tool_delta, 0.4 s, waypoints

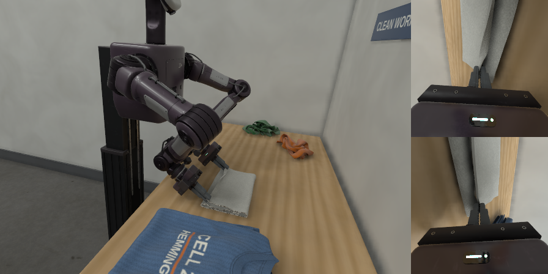R 40 538 784, 78 57 -24, 55 -82 -17, 3. L 127 537 1028, 79 57 -24, -54 82 17, 4. Base. Camera 1372, 2 36 93, 100 -7 0

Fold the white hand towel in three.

R500499493501500500498 L501500499499500500499 B499500500
